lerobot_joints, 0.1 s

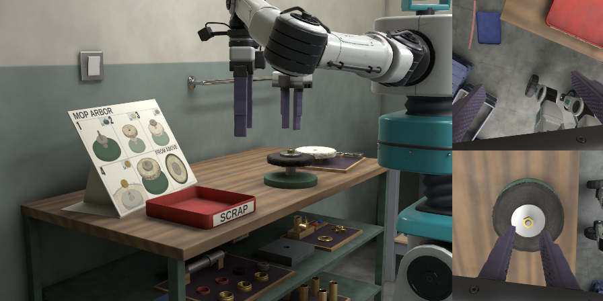R joints 84 32 -73 84 -97 104 153, 525 -175 1005, 0 0 -100, -98 22 0, 36. L joints 121 84 -98 124 -74 107 -108, 320 371 1075, 0 0 -100, 50 -87 0, 128. Torso joints 393. Base. Camera -359 1329 1227, 60 -79 -17, -80 -60 -1
{"right_j1.pos": 84.2, "right_j2.pos": 31.6, "right_j3.pos": -72.7, "right_j4.pos": 83.8, "right_j5.pos": -96.8, "right_j6.pos": 103.6, "right_j7.pos": 153.2, "right_grip.pos": 28, "left_j1.pos": 120.8, "left_j2.pos": 84.3, "left_j3.pos": -97.8, "left_j4.pos": 124.3, "left_j5.pos": -74.4, "left_j6.pos": 107.0, "left_j7.pos": -107.7, "left_grip.pos": 100, "t1.pos": 392.7, "forward.pos": 0.0, "left.pos": 0.0, "turn_left.pos": 0.0}

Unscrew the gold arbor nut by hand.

{"right_j1.pos": 83.2, "right_j2.pos": 31.8, "right_j3.pos": -73.0, "right_j4.pos": 84.0, "right_j5.pos": -97.5, "right_j6.pos": 102.6, "right_j7.pos": 152.3, "right_grip.pos": 28, "left_j1.pos": 120.8, "left_j2.pos": 84.2, "left_j3.pos": -97.8, "left_j4.pos": 124.3, "left_j5.pos": -74.4, "left_j6.pos": 107.0, "left_j7.pos": -107.7, "left_grip.pos": 100, "t1.pos": 392.6, "forward.pos": -0.1, "left.pos": 0.0, "turn_left.pos": 0.0}
